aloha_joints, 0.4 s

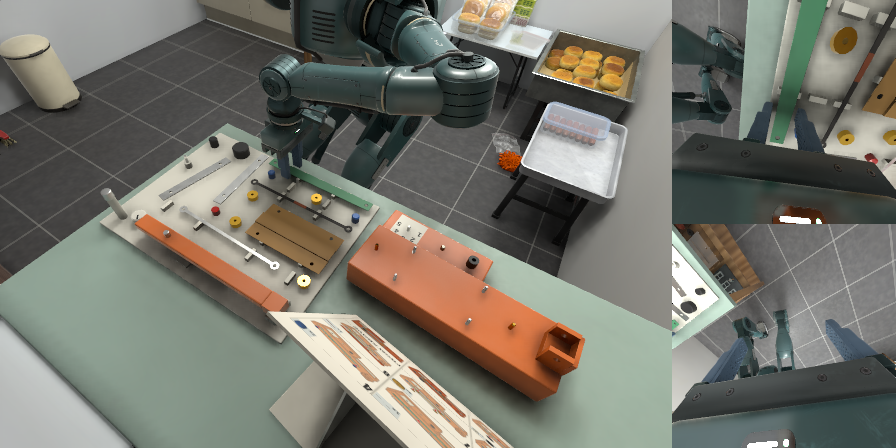R joints 147 48 -115 109 -50 98 -125, 357 -214 268, 0 0 -100, 0 -100 0, 110. L joints 107 61 -111 129 -87 80 -5, 350 227 29, -1 0 -100, 95 32 -1, 32. Torso joints 248. Base. Camera 649 726 561, -41 -46 -79, -77 64 2
[1.872, 1.058, -1.937, 2.243, -1.513, 1.402, -0.093, 0.30, 2.572, 0.842, -2.015, 1.908, -0.869, 1.702, -2.178, 1.00, 0.248, 0.000, 0.000, 0.000]

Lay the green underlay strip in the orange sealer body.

[1.868, 1.060, -1.940, 2.248, -1.525, 1.395, -0.089, 0.30, 2.572, 0.842, -2.015, 1.908, -0.869, 1.702, -2.178, 1.00, 0.248, 0.000, 0.000, 0.000]
